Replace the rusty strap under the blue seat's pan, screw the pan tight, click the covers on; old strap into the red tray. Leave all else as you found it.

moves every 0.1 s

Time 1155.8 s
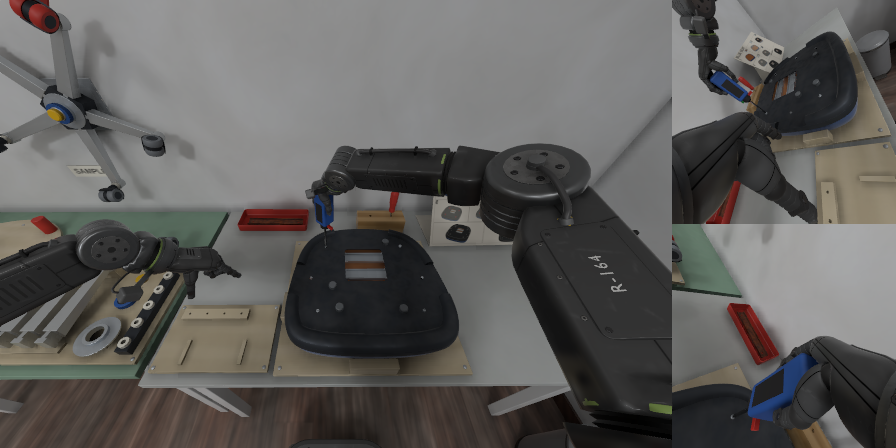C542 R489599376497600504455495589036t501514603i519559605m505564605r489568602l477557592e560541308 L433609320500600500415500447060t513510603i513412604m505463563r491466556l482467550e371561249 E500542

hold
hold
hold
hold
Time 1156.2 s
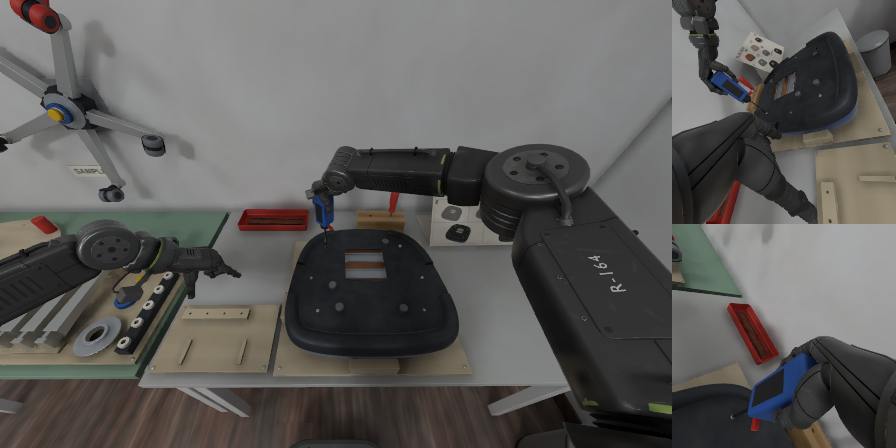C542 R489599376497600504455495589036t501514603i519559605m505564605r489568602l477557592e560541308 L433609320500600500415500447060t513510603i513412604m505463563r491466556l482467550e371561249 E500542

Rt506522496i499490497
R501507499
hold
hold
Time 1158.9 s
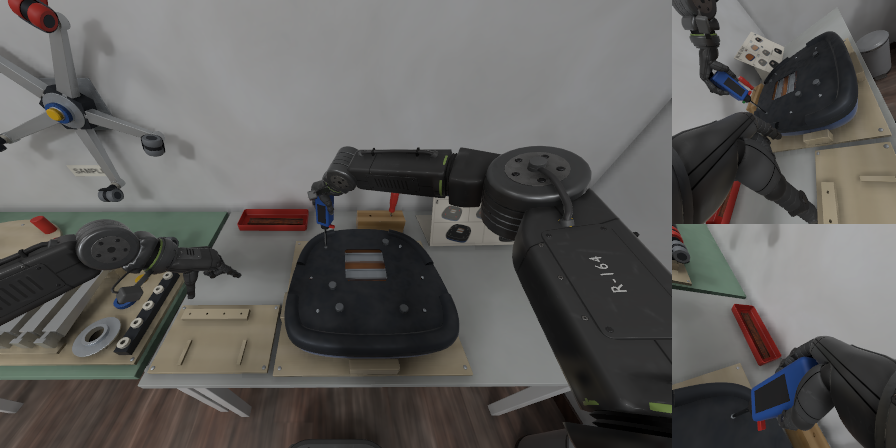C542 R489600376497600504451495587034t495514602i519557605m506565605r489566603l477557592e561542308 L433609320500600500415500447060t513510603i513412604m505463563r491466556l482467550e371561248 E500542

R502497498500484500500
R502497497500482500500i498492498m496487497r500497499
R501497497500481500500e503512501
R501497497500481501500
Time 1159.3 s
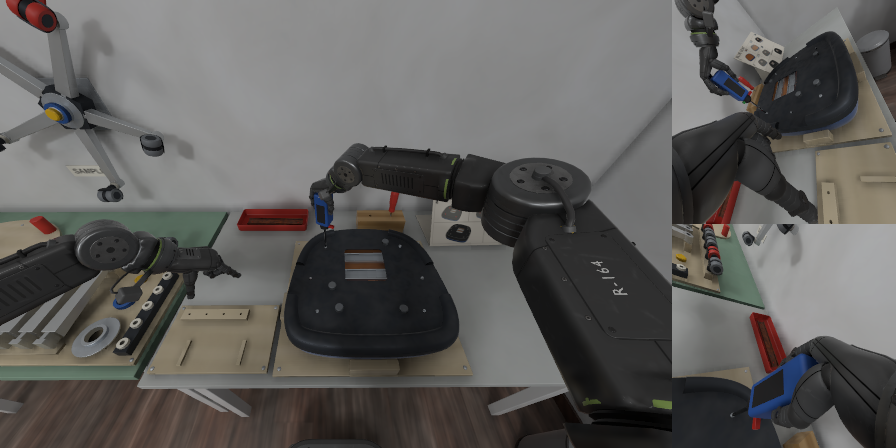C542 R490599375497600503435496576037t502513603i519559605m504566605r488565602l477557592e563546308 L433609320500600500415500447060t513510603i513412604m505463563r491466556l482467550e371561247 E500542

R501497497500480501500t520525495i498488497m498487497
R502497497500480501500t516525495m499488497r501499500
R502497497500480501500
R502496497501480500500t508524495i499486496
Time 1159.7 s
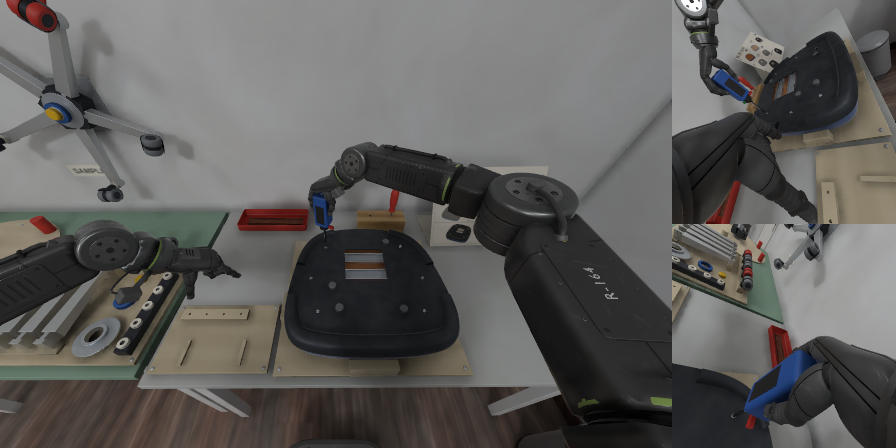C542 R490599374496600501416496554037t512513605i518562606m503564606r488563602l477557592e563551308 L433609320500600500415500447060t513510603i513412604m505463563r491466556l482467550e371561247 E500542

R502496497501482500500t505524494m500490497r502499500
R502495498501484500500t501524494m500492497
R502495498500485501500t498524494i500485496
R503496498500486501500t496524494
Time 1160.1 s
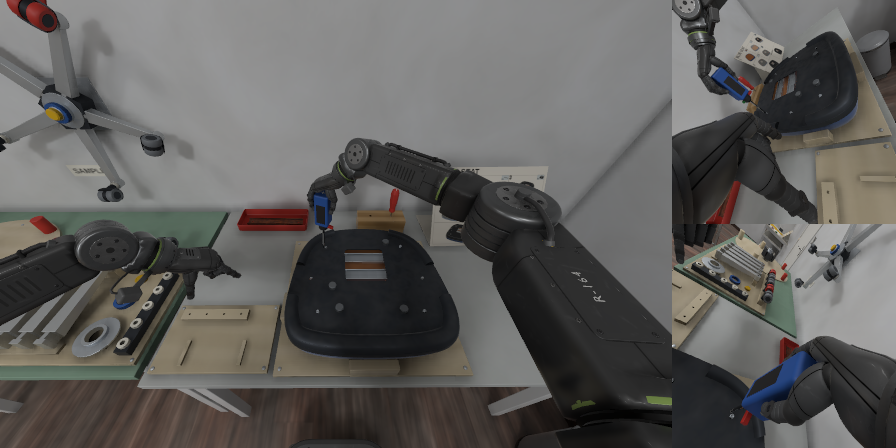C542 R490598374496600501407496535037t514513605i518562605m502563605r489563602l477557592e560555309 L433609320500600500415500447060t513510603i513412604m505463563r491466556l482467550e371561247 E500542

R503497498500486500500t495523494m501492498
R502496498500486500500t495523494
R502495498500488500500
R502494498500490500500t497523495i500487497
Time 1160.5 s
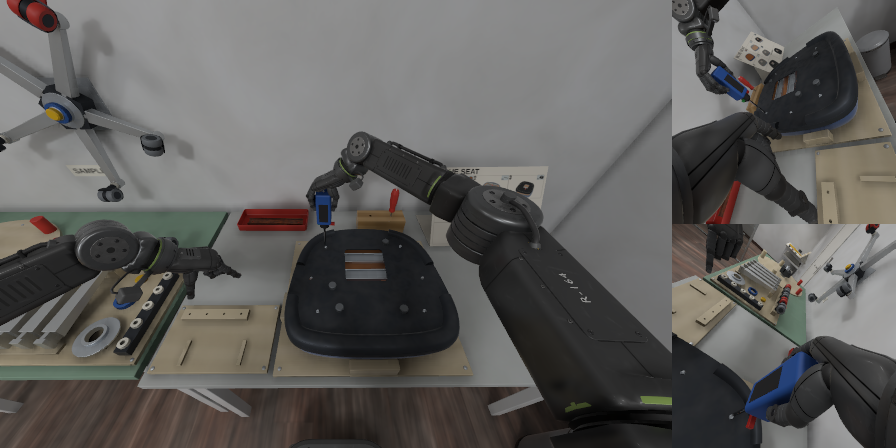C542 R491597374495600500402495520037t507513604i518561605m503564606r489565602l477557592e556556309 L433609320500600500415500447060t513510603i513412604m505463563r491466556l482467550e371561247 E500542

R502490497500494500500
R502486497
R504479498501505500500t499524495r500498500e505487500 Le501502502
R509474499501511500500e517482499
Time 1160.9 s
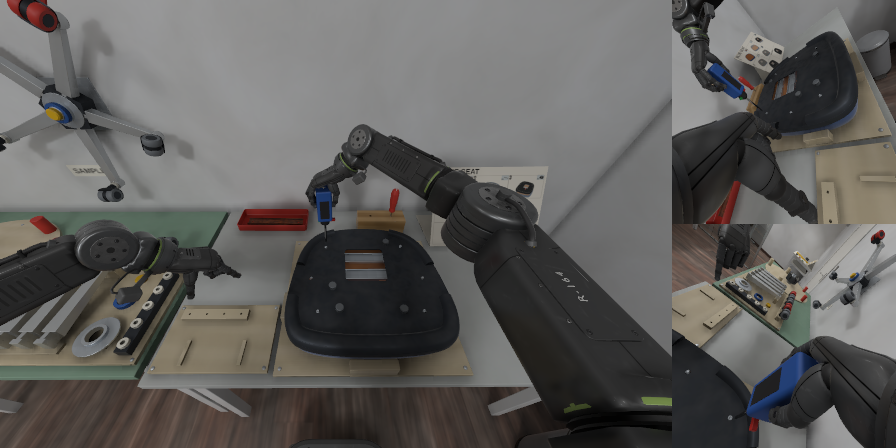C542 R491594374495600500401495516037t504513604i519560605m503564606r489566602l477557592e554554309 L433609320500600500415500447060t513510603i513412604m505463563r491466556l482467550e371561247 E500542

R522477499500517500500
R535484498500520500500
R547492499500522500500t501523495i499489497m501490497
R553496499500522500500
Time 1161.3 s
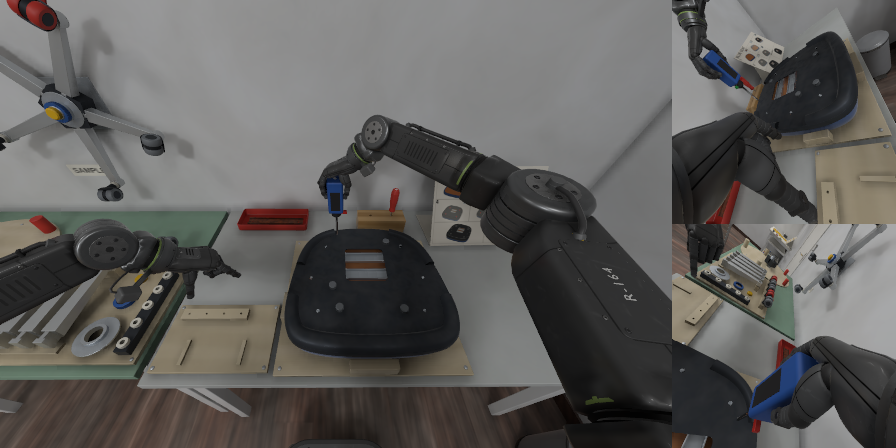C542 R501587374496600501407496537036t502513603i519560605m503564606r489567603l477557592e569549307 L433608320500600500415500447060t513510603i513412604m505463563r491466556l482467550e371561247 E500542

R556498499500522500500e548491485
R556499499500522500500e545490482
R556499500500523500500
R556499500500523500500
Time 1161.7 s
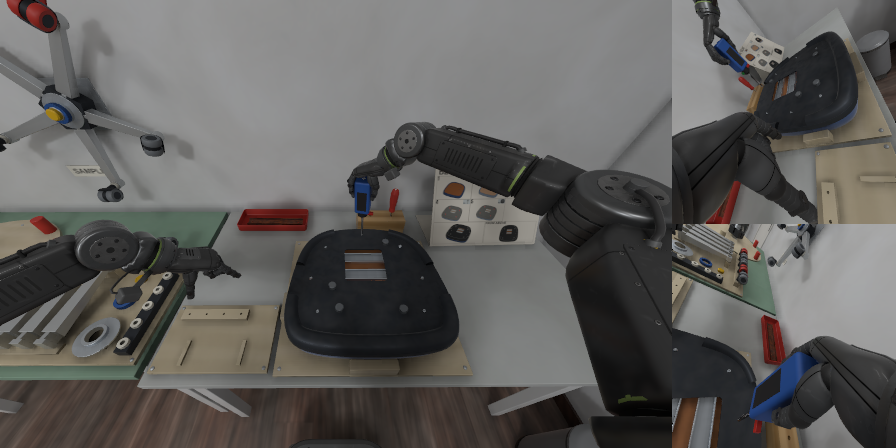C542 R519588375496600503420495560036t501513603i518560605m504564606r489567603l477557592e585546301 L433609320500600500415500447060t513510603i513412604m505463563r491466556l482467550e371561247 E500542

R556499500500522500500
R556499500500522500500
R556499500500522500500e527493481
R554499500500522499500
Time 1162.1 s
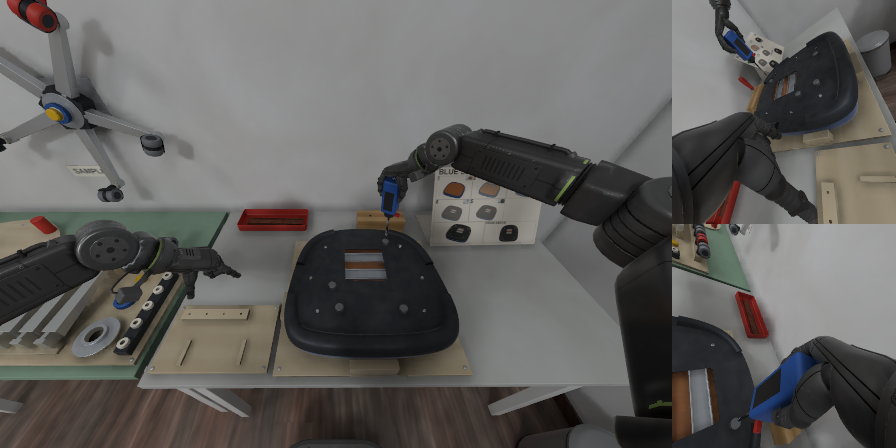C542 R538588375497600503439495579036t501513603i518559605m504564606r489567603l477557592e597544294 L433609320500600500415500447060t513510603i513412604m505463563r491466556l482467550e371561247 E500542

R545504499500518499500
R533509499500513499500
R519509499
R508504499501503500500
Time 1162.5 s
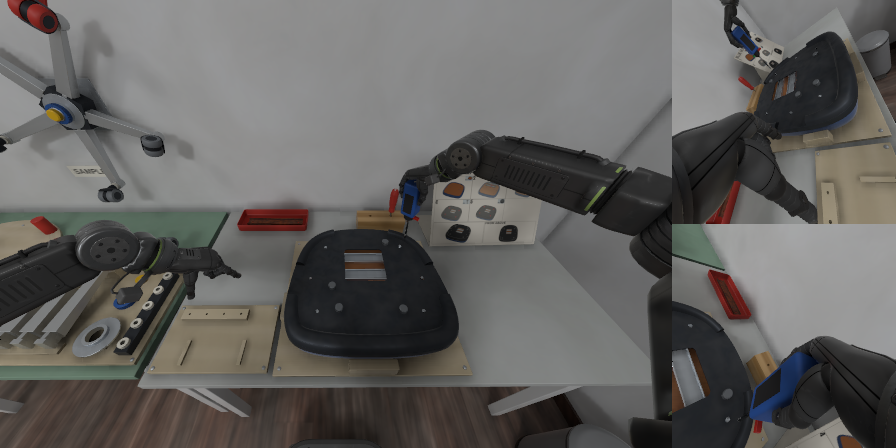C542 R551591376498600504454496589036t501513603i518559605m504564606r489567603l477557592e602544289 L433609320500600500415500447060t513510603i513412604m505463563r491466556l482467550e371561248 E500542

hold
hold
hold
hold
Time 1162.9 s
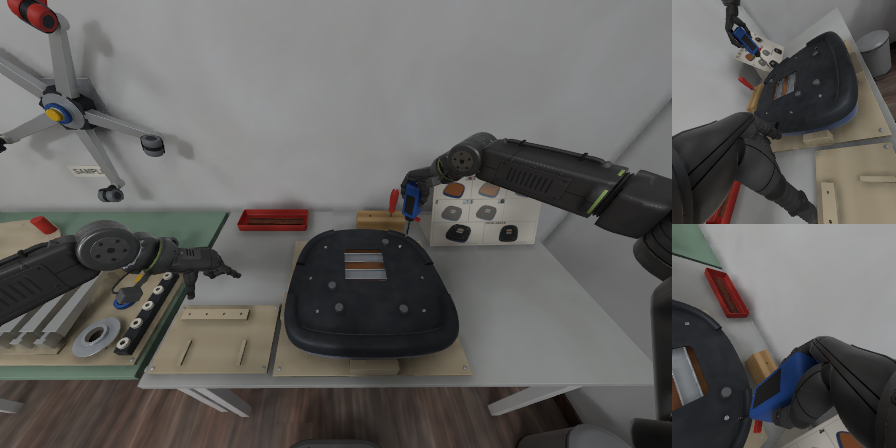C542 R552591375498600505455495589036t501513603i518559605m504564606r489567603l477557592e603544289 L433609320500600500415500447060t513510603i513412604m505463563r491466556l482467550e371561248 E500542

hold
hold
R499498499
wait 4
R501507498497500504500
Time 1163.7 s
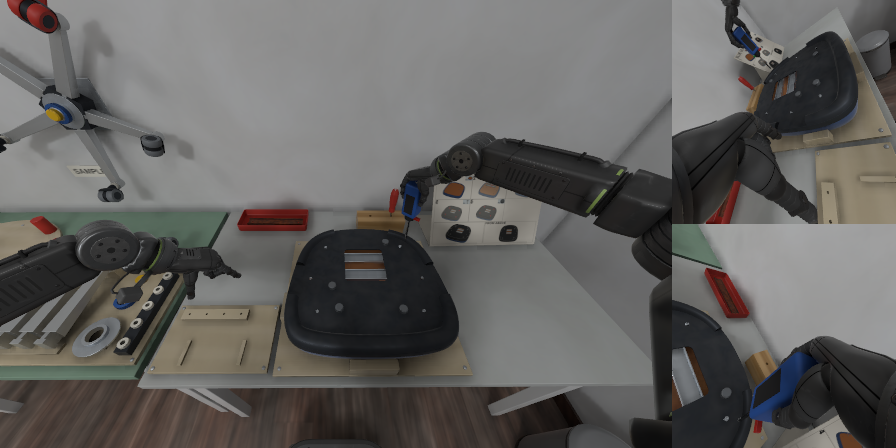C542 R552591376498600505455495589036t501513603i518559605m504564606r489567603l477557592e602544289 L433609320500600500415500447060t513510603i513412604m505463563r491466556l482467550e371561248 E500542

R502515499495500508500
R502518499496500508500
R502516499
R501513498
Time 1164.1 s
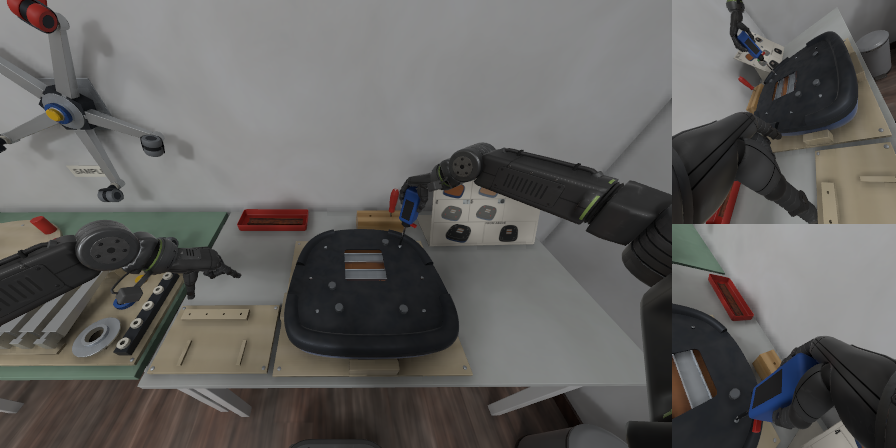C542 R552597375490599500455495589036t501513603i518559605m504564606r489567603l477557592e603548289 L433609320500600500415500447060t513510603i513412604m505463563r491466556l482467550e371561247 E500542

R500510498
R500509498
hold
R501508500499500500500
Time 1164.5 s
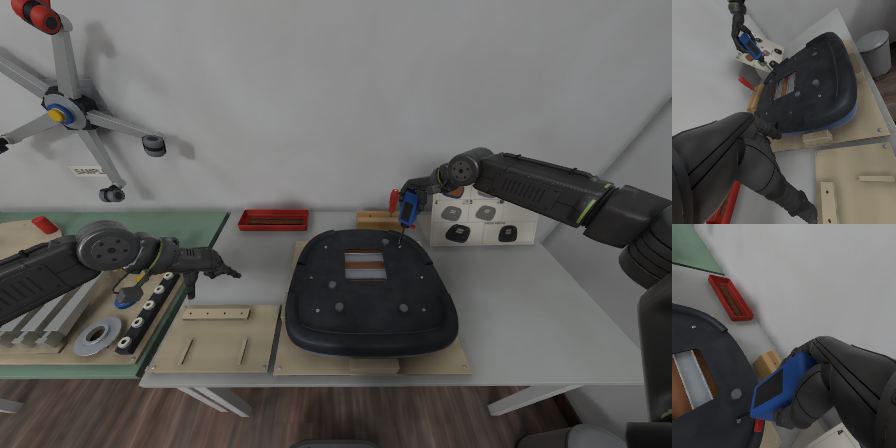C542 R552598376489599501455494589036t500514603i518560605m504565606r489568603l477557592e603549290 L433609320500600500415500447060t513510603i513412604m505463563r491466556l482467550e371561249 E500542

hold
Rt505520497m500488497
hold
Rt508521497m500489497
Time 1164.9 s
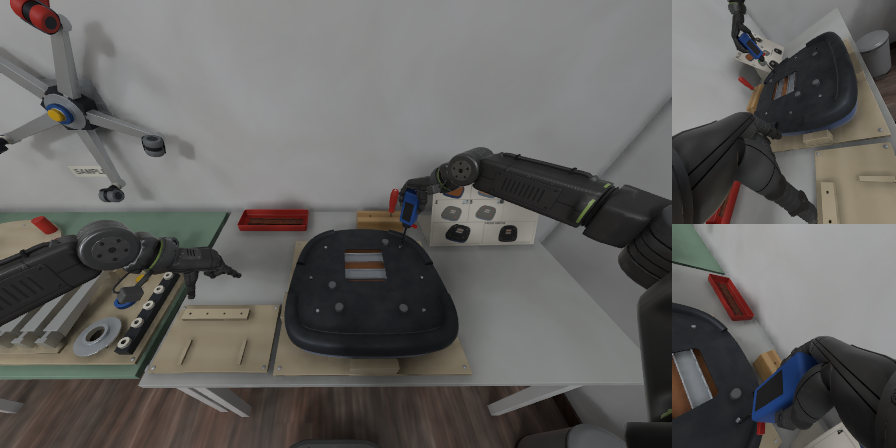C542 R552598376490599501455495589036t498513602i518558605m504564605r489568603l477557592e603549290 L433609321500600500415500447060t513510603i513412604m505463563r491466556l482467550e371561249 E500542

hold
hold
R502507500500500499500
R501506499500500498500
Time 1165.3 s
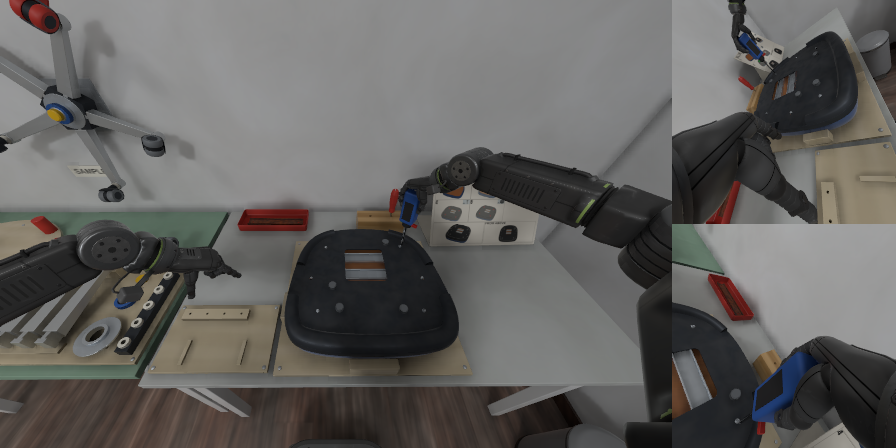C542 R552598376490600501455495589036t499513602i518558605m504564605r489568603l477557592e603549290 L433609320500600500415500447060t513510603i513412604m505463563r491466556l482467550e371561249 E500542

R499506499501500497500
R499506498502501497500
R500506497501501496500e500495499
R502506495501501496500e501495498
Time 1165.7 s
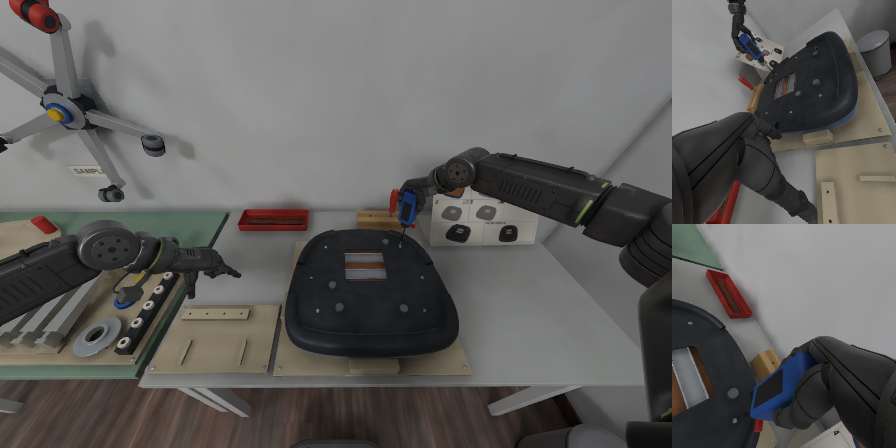C542 R551599376494600503456494589036t500514603i519559605m504565605r489568603l477557592e603548290 L433609320500600500415500447060t513510603i513412604m505463563r491466556l482467550e371561248 E500542

R504506497501500496500e499498501
R504506499501500497500e499500501
R502506501e498501502
R501506500e498501502
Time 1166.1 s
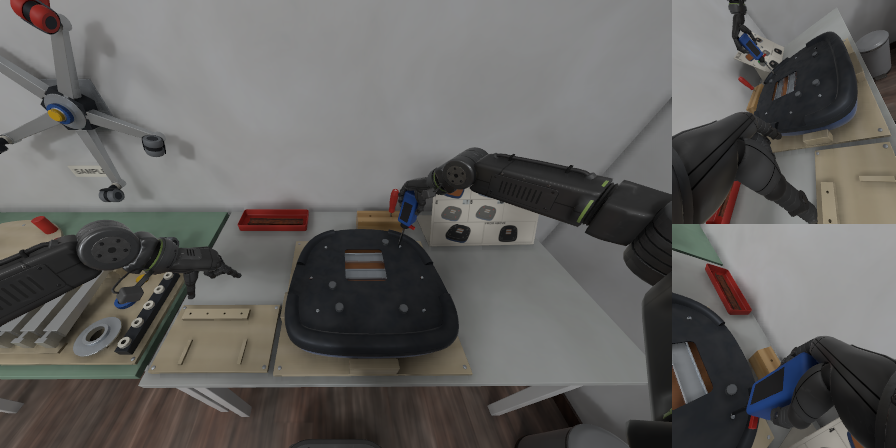C542 R552599376497600505456494589036t503514603i519560605m505565605r489567603l477557592e603547290 L433609320500600500415500447060t513510603i513412604m505463563r491466556l482467550e371561249 E500542

Re498500502
R501506497
R501506498
hold
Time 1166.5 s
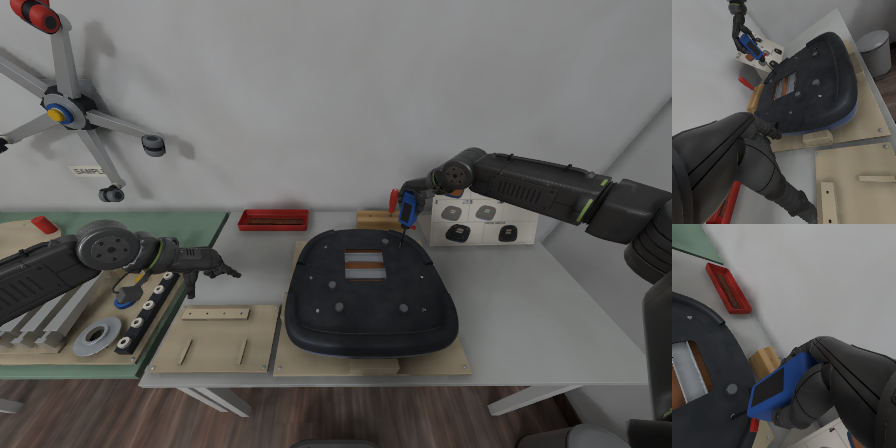C542 R551599376497600505456495589036t502513603i519560605m505564605r489567603l477557592e602547291 L433609320500600500415500447060t513510603i513412604m505463563r491466556l482467550e371561249 E500542

hold
hold
R503506498
hold
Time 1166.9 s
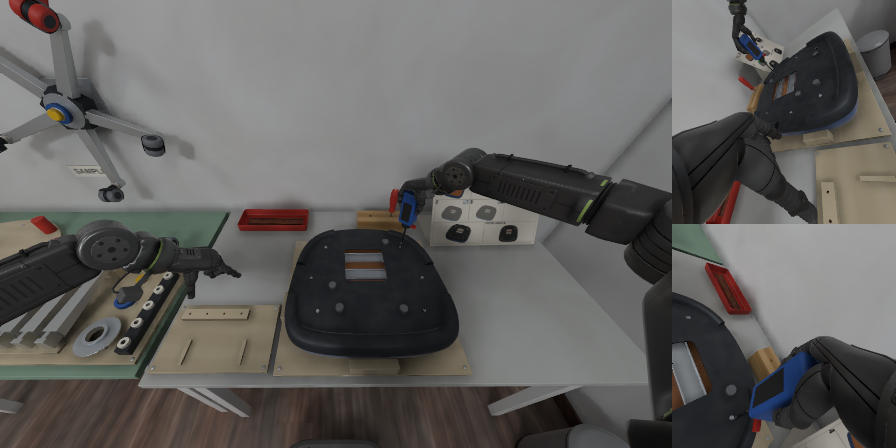C542 R551599376497600505456494589036t501514603i519560605m505565605r489568603l477557592e602547290 L433609320500600500415500447060t513510603i513412604m505463563r491466556l482467550e371561248 E500542

hold
hold
Rt502522496
hold
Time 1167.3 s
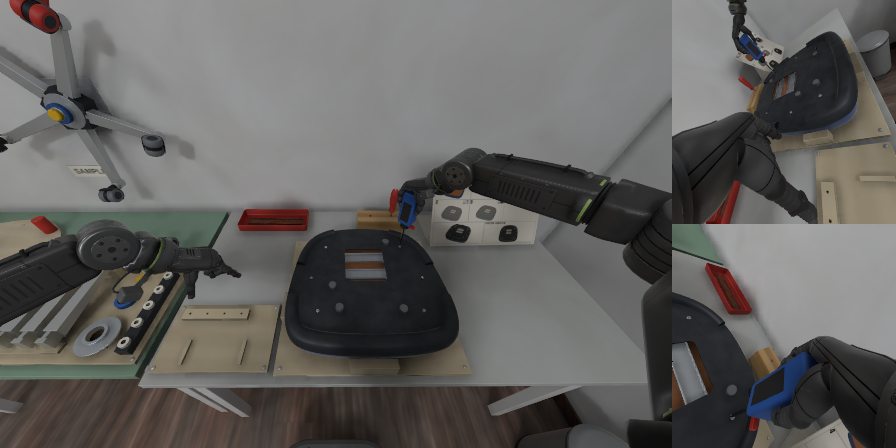C542 R551599376497600505456494589036t502513603i519560605m505565605r489567603l477557592e602547290 L433609320500600500415500447060t513510603i513412604m505463563r491466556l482467550e371561248 E500542

hold
hold
hold
hold
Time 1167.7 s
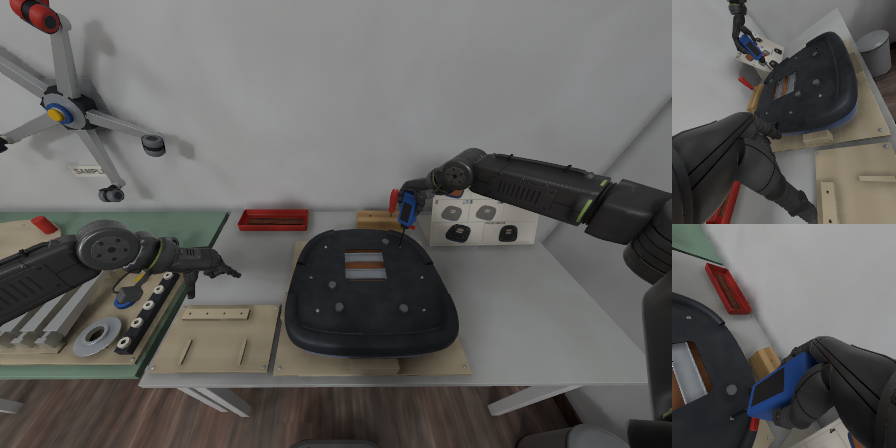C542 R551599376497600505456494589036t502513603i519560605m505565605r489567603l477557592e602547290 L433609320500600500415500447060t513510603i513412604m505463563r491466556l482467550e371561249 E500542

R502506499
hold
R502507499
hold
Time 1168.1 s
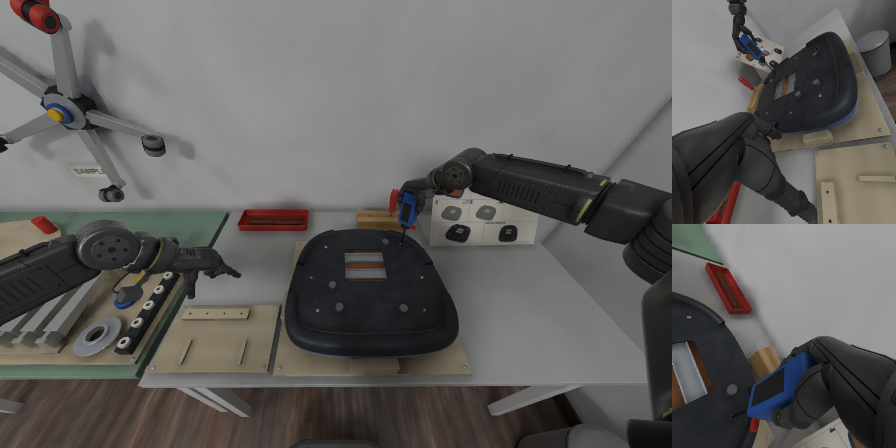C542 R551599376497600505456495590036t502513603i519560605m505564605r489567603l477557592e602547291 L433609320500600500415500447060t513510603i513412604m505463563r491466556l482467550e371561249 E500542

hold
hold
hold
hold
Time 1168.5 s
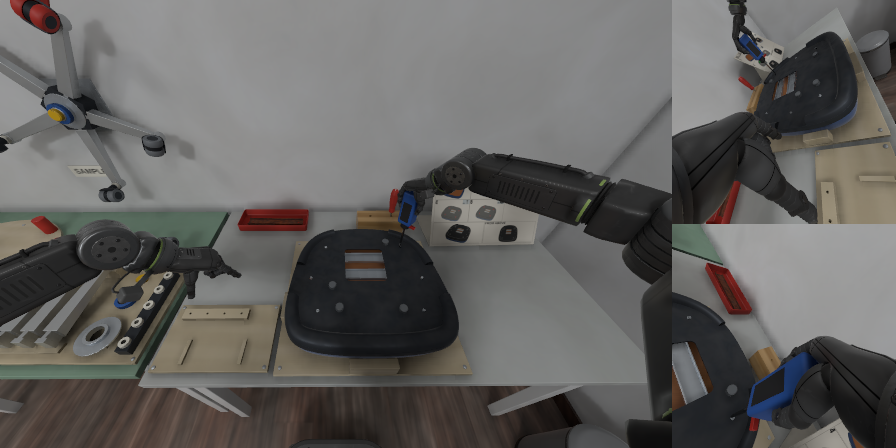C542 R551599376497600505456495590036t502513603i519560605m505565605r489567603l477557592e602547291 L433609321500600500415500447060t513510603i513412604m505463563r491466556l482467550e371561249 E500542

hold
hold
hold
hold
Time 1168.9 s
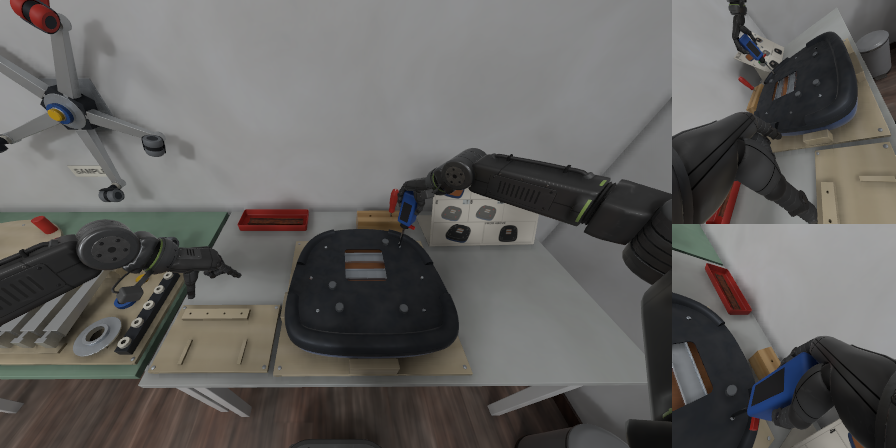C542 R551599376497600505456494589036t502514603i519560605m505565605r489567603l477557592e602547291 L433609320500600500415500447060t513510603i513412604m505463563r491466556l482467550e371561249 E500542

hold
hold
hold
hold
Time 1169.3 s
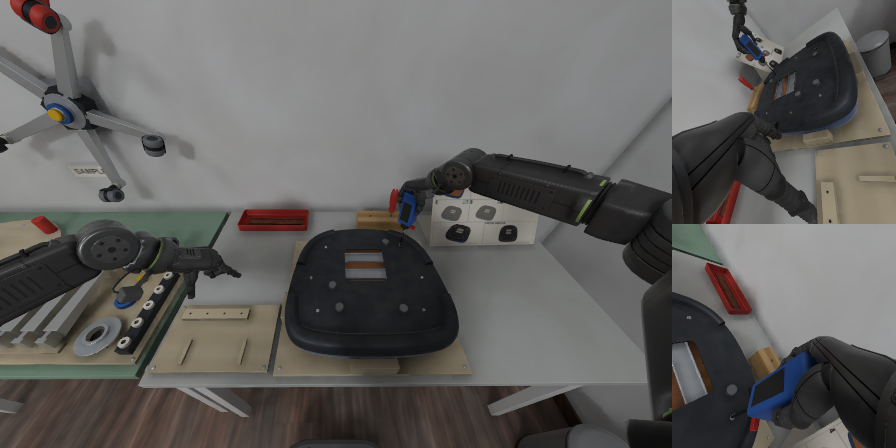C542 R551599376497600505456494589036t502513603i519560605m505565605r489567603l477557592e602547291 L433609321500600500415500447060t513510603i513412604m505463563r491466556l482467550e371561249 E500542

hold
hold
hold
hold
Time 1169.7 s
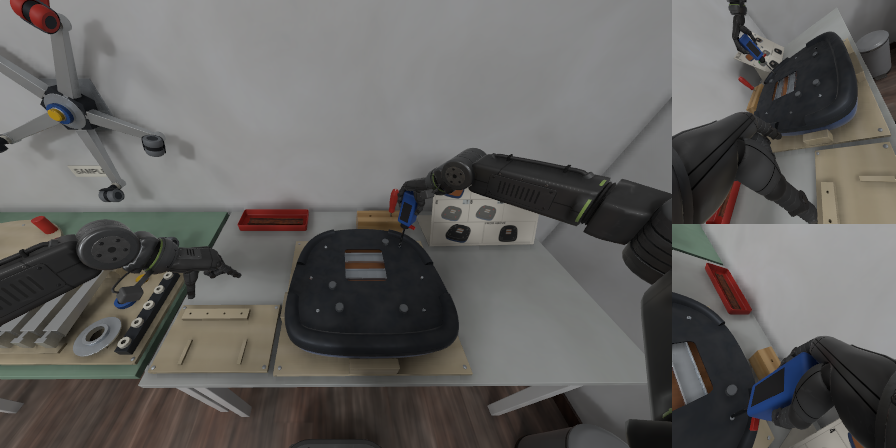C542 R551599376497600505456494589036t502513603i519560605m505565605r489567603l477557592e602547291 L433609321500600500415500447060t513510603i513412604m505463563r491466556l482467550e371561249 E500542

hold
hold
hold
hold
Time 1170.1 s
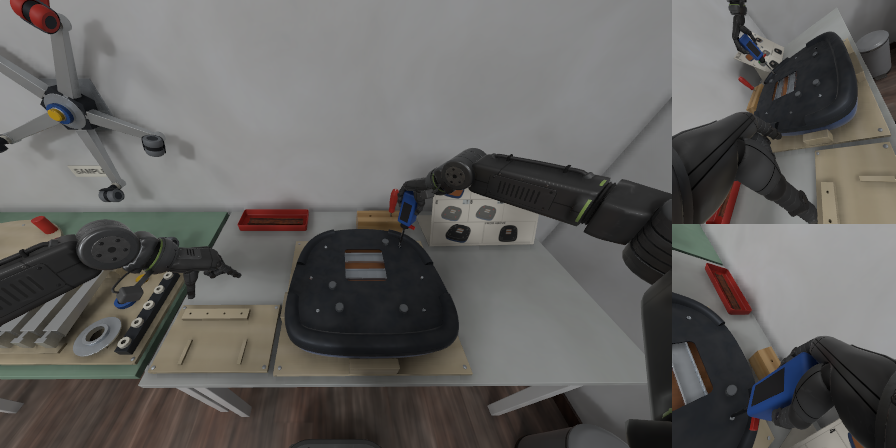C542 R551599376497600505456494589036t502513603i519560605m505565605r489567603l477557592e602547291 L433609320500600500415500447060t513510603i513412604m505463563r491466556l482467550e371561249 E500542

hold
hold
hold
hold
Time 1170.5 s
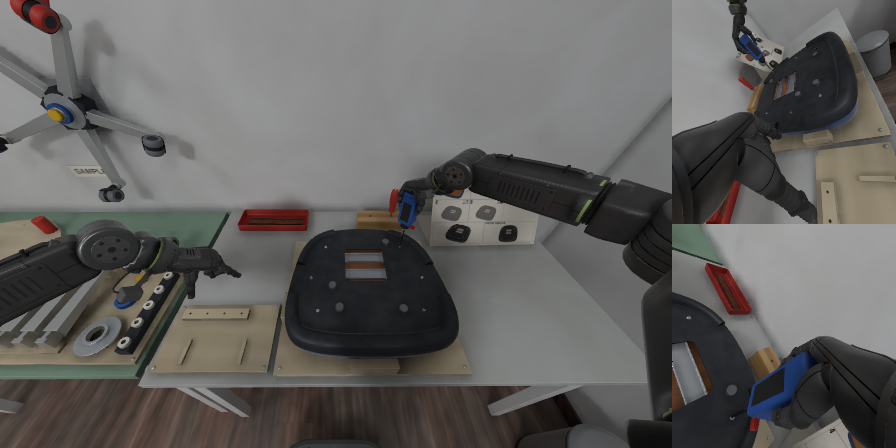C542 R551599376497600505456494589036t502513603i519560605m505565605r489567603l477557592e602547291 L433609321500600500415500447060t513510603i513412604m505463563r491466556l482467550e371561249 E500542

hold
hold
hold
hold
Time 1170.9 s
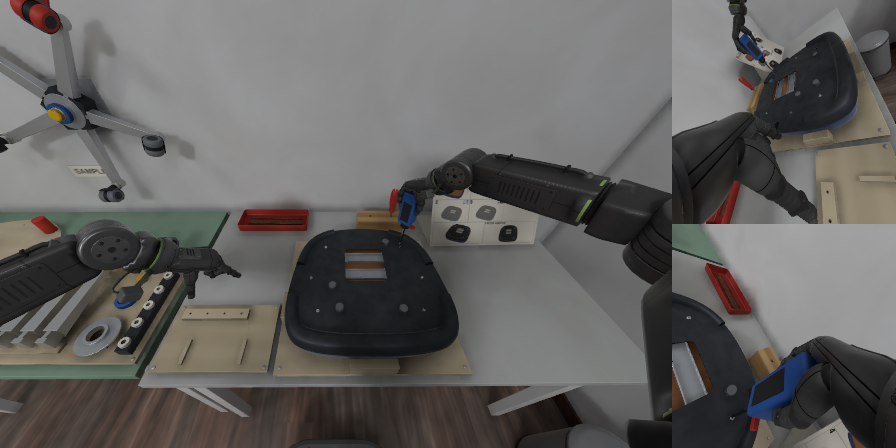C542 R551599376497600505456494589036t502513603i519560605m505565605r489567603l477557592e602547291 L433609321500600500415500447060t513510603i513412604m505463563r491466556l482467550e371561249 E500542

hold
hold
hold
Rt502522496m500490498r501496499
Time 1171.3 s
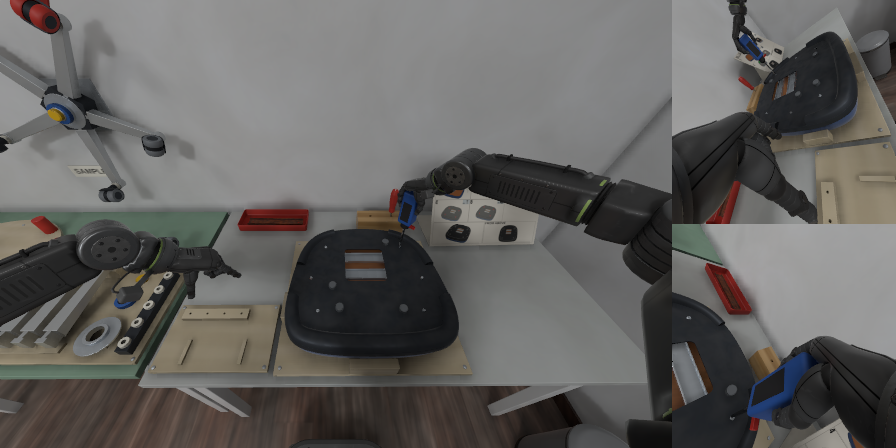C542 R551599376497600505456494589036t502513603i519560605m505565605r489567603l477557592e602547291 L433609320500600500415500447060t513510603i513412604m505463563r491466556l482467550e371561249 E500542

hold
hold
hold
hold
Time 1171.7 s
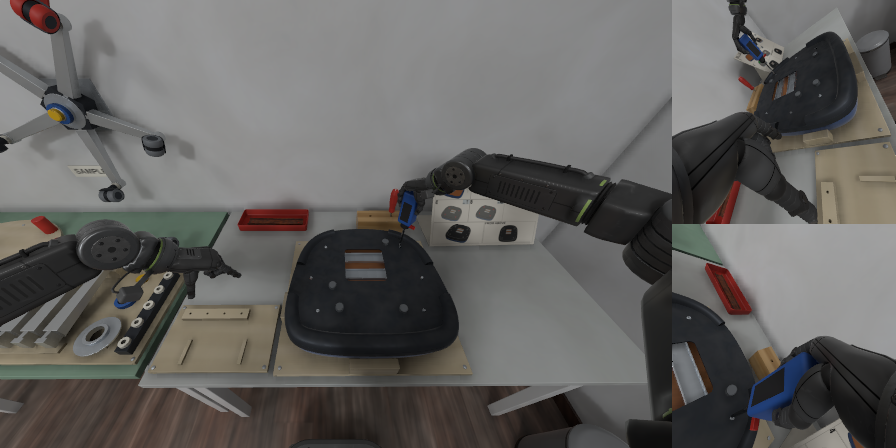C542 R551599376497600505456494589036t501514603i519560605m505565605r489567602l477557592e602547291 L433609320500600500415500447060t513510603i513412604m505463563r491466556l482467550e371561249 E500542

hold
hold
hold
hold
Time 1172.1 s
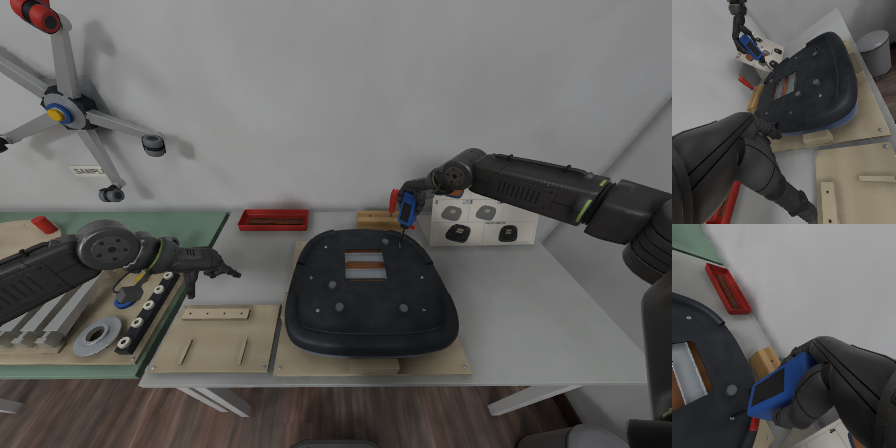C542 R551599376497600505456494589036t501514603i519560605m505565605r489567602l477557592e602547291 L433609320500600500415500447060t513510603i513412604m505463563r491466556l482467550e371561249 E500542

hold
R502502499
R502497498
R502492499
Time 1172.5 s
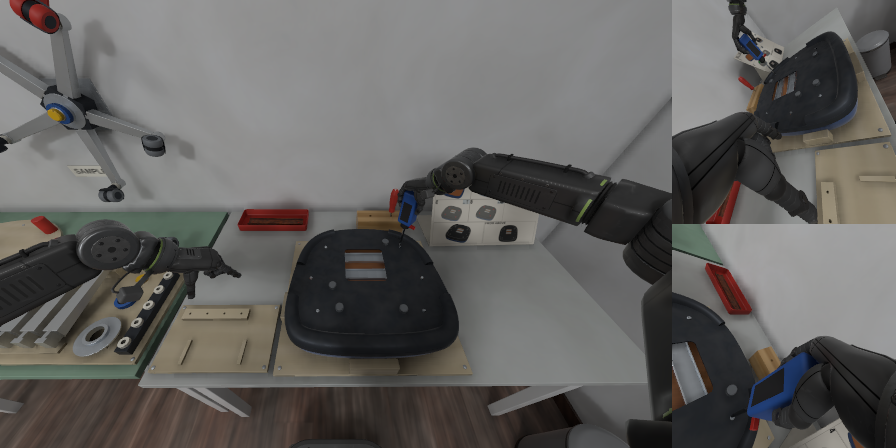C542 R551599376497600505456495590036t501514603i519560605m505565606r489567602l477557592e602547290 L433609320500600500415500447060t513510603i513412604m505463563r491466556l482467550e371561248 E500542

R502487498
R501480498
R500478497
R500483498
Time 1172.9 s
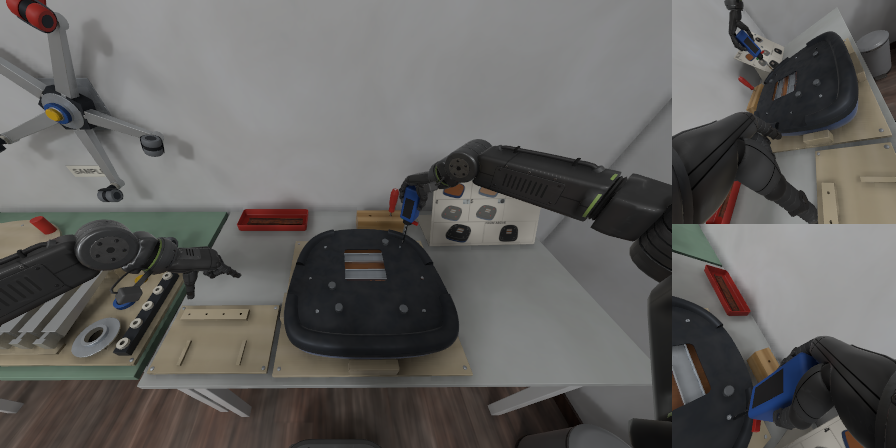C542 R552595375497600504456495590036t500513603i519559605m505565606r489567602l477557592e602545289 L433609320500600500415500447060t513510603i513412604m505463563r491466556l482467550e371561247 E500542

hold
hold
hold
hold
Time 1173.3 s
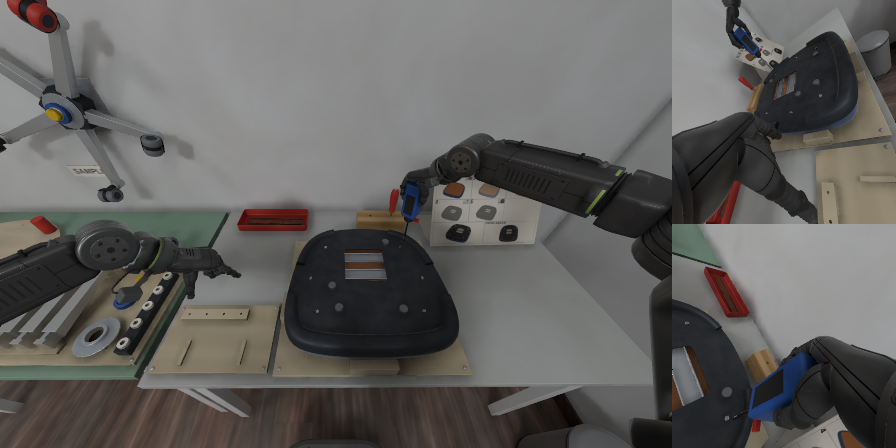C542 R552592376498600504456495590036t500514603i519559605m505565606r489567602l477557592e602544289 L433609320500600500415500447060t513510603i513412604m505463563r491466556l482467550e371561247 E500542

hold
R498506498
R496513499t505522496r501496499
R495516499
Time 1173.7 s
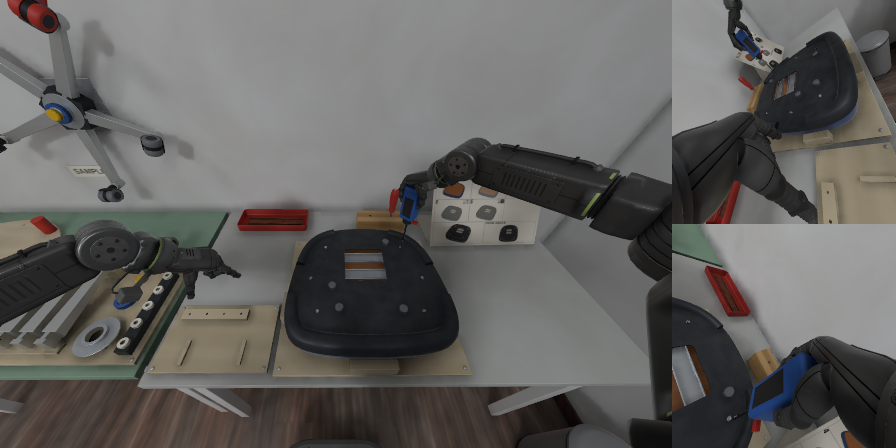C542 R551595376498600504456495590036t500513603i519559605m505565606r489568602l477557592e602545289 L433609320500600500415500447060t513510603i513412604m505463563r491466556l482467550e371561248 E500542

R497514499
R498511498
R500509498
R500508498
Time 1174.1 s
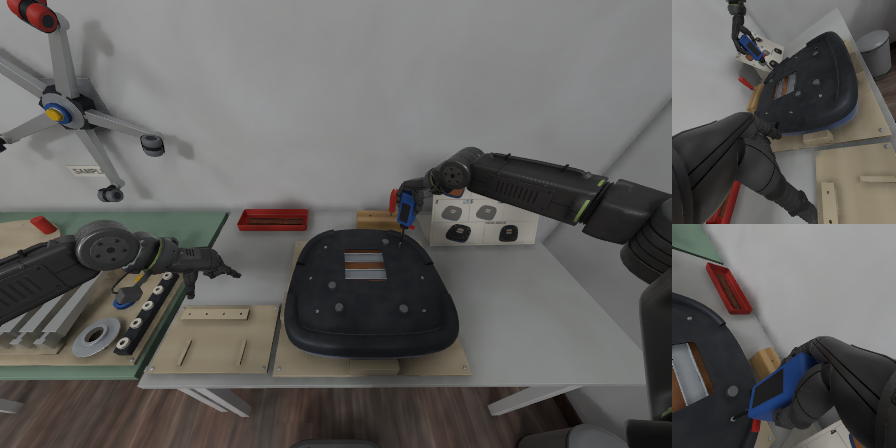C542 R550599376498600504456495590036t501513603i519559605m505565606r489568602l477557592e602547290 L433609320500600500415500447060t513510603i513412604m505463563r491466556l482467550e371561248 E500542

R500508498
R500507498
R501507499
Rt507521497m499489497r501496500
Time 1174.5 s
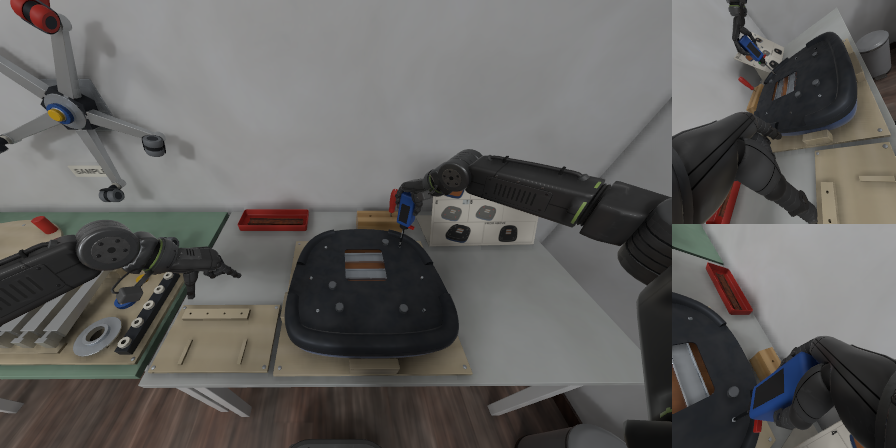C542 R550600376498600505456494589036t500514603i519559605m505565606r489568602l477557592e602548291 L433609320500600500415500447060t513510603i513412604m505463563r491466556l482467550e371561249 E500542

hold
hold
hold
hold
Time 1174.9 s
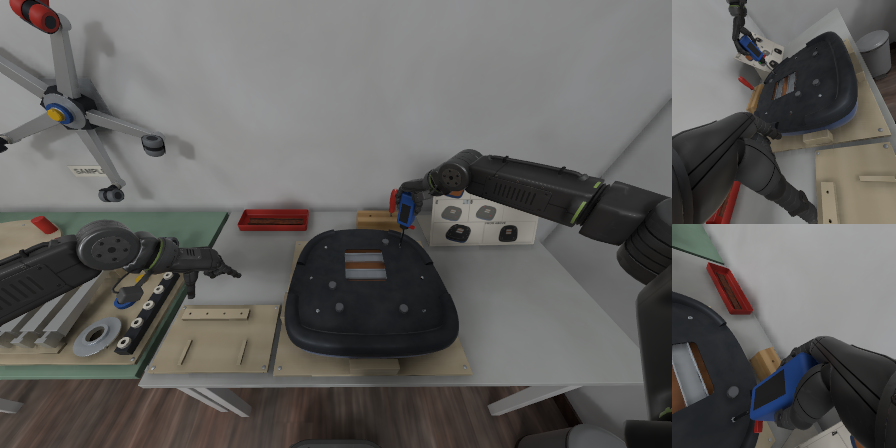C542 R550600376498600505455495589035t498514602i519558605m505565606r490569602l477557592e602548291 L433609320500600500415500447060t513510603i513412604m505463563r491466556l482467550e371561248 E500542

Rt510522497i498490497r500496499
hold
Rt519522498i499494498
R502505498t523522499i499495499
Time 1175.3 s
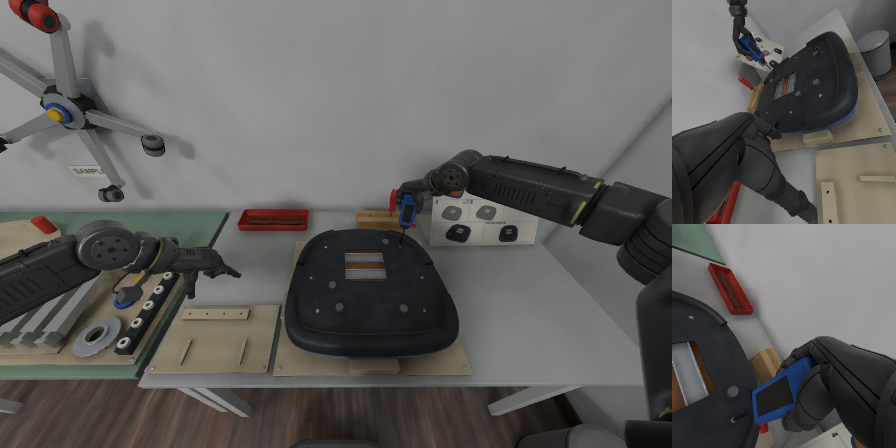C542 R550600376498600505454495589033t490514600i518555604m506564605r490568602l477557592e602548291 L433609320500600500415500447060t513510603i513412604m505463563r491466556l482467550e371561248 E500542

R502506498t526523499r500496500
hold
Rt528524498
Rt530524498m497489497r500496500
hold
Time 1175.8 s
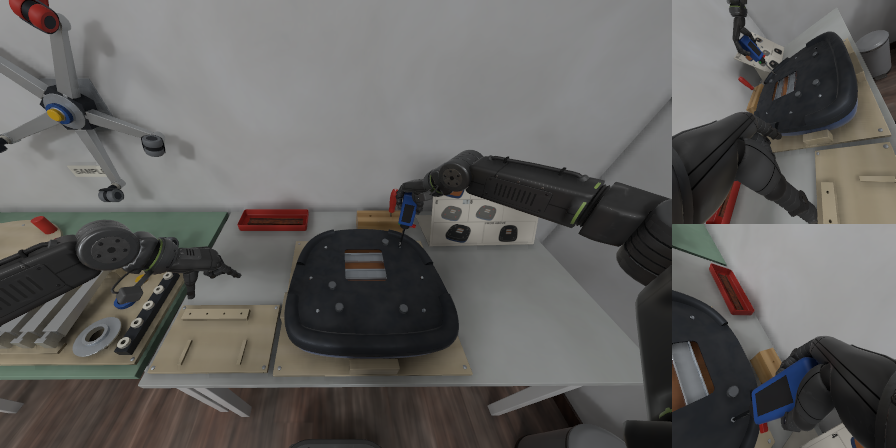C542 R550600376498600505453494588033t491514601i518555604m506564605r489567602l477557592e602548291 L433609320500600500415500447060t513510603i513412604m505463563r491466556l482467550e371561248 E500542

Rt531525497
R501507499
hold
hold
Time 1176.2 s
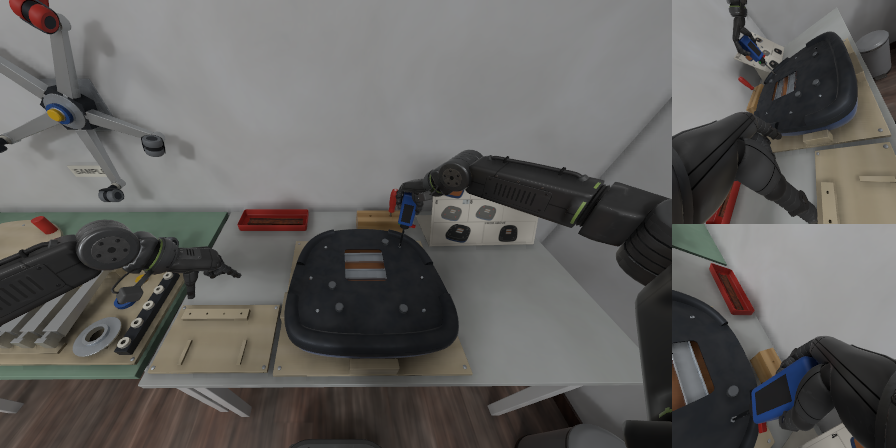C542 R550600376498600505453494588034t493513601i518556604m506564605r489567602l477557592e602548291 L433609320500600500415500447060t513510603i513412604m505463563r491466556l482467550e371561249 E500542

hold
hold
R501508499
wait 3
Rm497488497r499497500
R502509499
hold
hold
R502509499
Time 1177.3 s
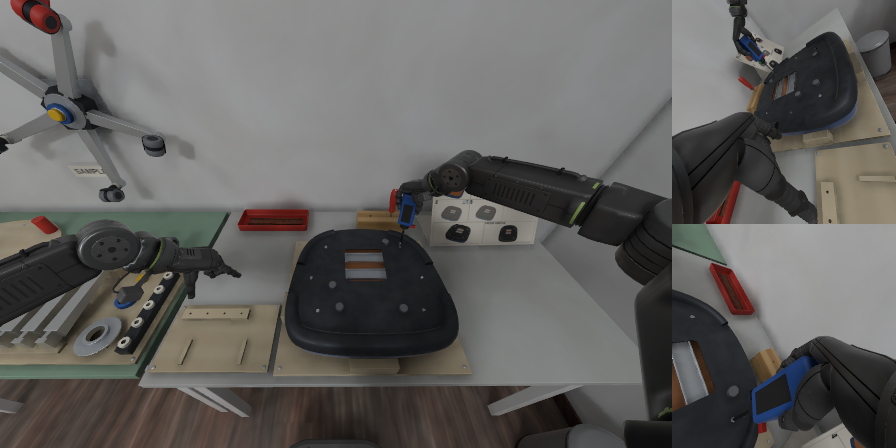C542 R550600377498600505453494588034t494513601i518556604m505564605r488566602l477557592e602548291 L433609321500600500415500447060t513510603i513412604m505463563r491466556l482467550e371561249 E500542

hold
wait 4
R502503499
R502499499499502501500e499496501
R502497498499496501500
